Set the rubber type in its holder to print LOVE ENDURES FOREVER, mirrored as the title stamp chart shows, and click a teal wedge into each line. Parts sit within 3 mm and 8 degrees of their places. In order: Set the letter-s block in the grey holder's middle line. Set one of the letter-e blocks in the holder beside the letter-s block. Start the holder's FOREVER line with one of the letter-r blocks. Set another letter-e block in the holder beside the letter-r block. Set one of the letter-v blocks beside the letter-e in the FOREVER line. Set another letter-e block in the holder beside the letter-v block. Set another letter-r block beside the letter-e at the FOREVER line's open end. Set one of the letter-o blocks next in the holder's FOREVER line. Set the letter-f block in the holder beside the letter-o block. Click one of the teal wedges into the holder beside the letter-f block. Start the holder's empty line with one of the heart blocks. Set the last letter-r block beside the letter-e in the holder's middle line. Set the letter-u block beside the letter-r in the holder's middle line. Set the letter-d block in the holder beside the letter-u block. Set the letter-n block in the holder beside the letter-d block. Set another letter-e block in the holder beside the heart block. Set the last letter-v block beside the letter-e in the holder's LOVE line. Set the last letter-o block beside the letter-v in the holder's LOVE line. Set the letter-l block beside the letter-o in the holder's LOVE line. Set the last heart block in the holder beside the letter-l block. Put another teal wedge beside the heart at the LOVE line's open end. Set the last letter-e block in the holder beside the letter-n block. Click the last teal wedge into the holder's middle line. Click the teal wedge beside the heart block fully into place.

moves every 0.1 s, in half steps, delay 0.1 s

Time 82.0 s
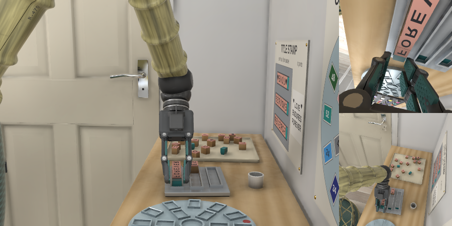C511 R502577459500587451600500500030e469445405

R501466506502500498500
R505460517502502498500
R512464538505508497500
R520474562509512493500e502500525
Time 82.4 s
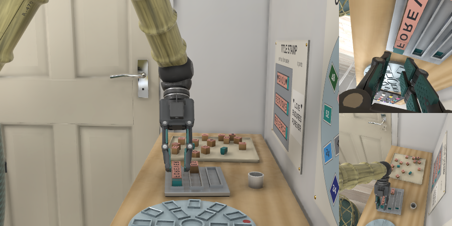C511 R503570463500588453600499497030e466443405

R530486590512518490500e515506545
R536496610516522490500
R540502624518526491500
R541504629518528489500
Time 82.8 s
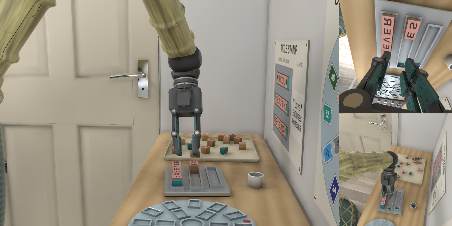C511 R510568485499593463598493481030e470445418

R541504631520528489500e521522579
R541504633520526489500e522528573
R543504631520526491500e522530575
R543504631520528491500e520534576
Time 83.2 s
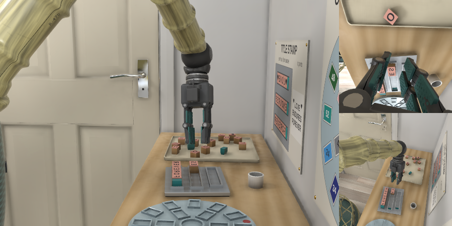C511 R519569513499597475592491461030e474451435

R541506631521528493500
R541508631521528493500
R542512627519528495500
R540518624519528495500
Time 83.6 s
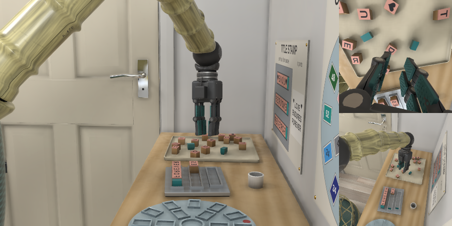C511 R527570541499599488581494442030e478460452

R536524610517524497500
R530528588515520496500e520546550
R519524558512514498500e515534531
R510518534508508499500e507520517
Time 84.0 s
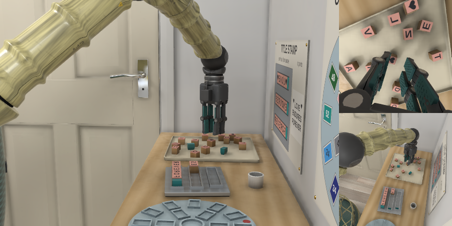C511 R533575561499600498571499430030e481469464

R506508515504504499500e505510509
hold
R500500500
hold
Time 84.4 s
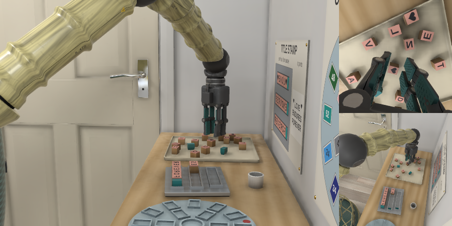C511 R534576563500600500570500429030e482471466

R500502500
R500510500
R502518500500498500500
R502524502
R500526502
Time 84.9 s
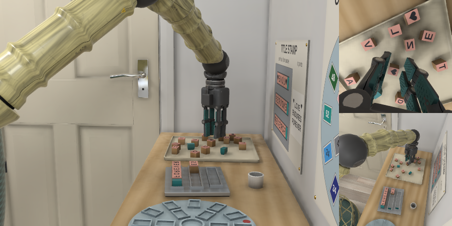C511 R534579563500600500571500429030e483472466

R498520500
R500510500500500498489
R500502500
R500500500500500500500
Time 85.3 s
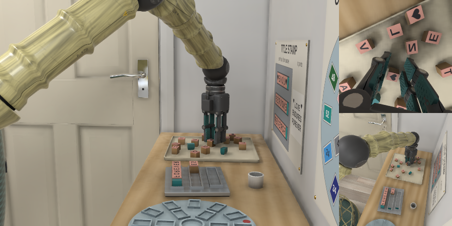C511 R535582563500600500571500429023e483473467

R500500500
R500498500
R498486500500500500496
R498472500
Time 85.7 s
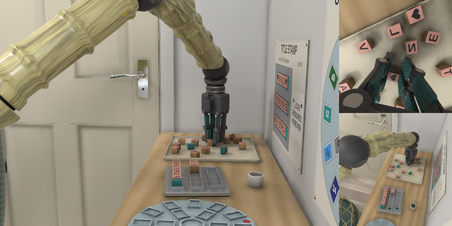C511 R534582563500600500571500429021e483473467

R498456498
R500448490500496500500
R495450467500488500500e497472457
R490464439500480500500e503466434
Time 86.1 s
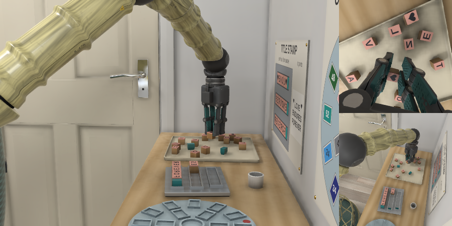C511 R534573561500600500572500431021e481468462

R487480407500470502500e508462406
R481492381500460502500e511462386
R478498365500456502500e510466368
R477498358498454502500e509474362
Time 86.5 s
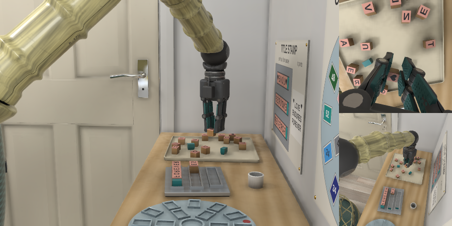C511 R531569540500600501587500450021e483459438

R477502356498452502500
R479506361498452502500
R481510373498458502500
R482512390498464502500e500508391
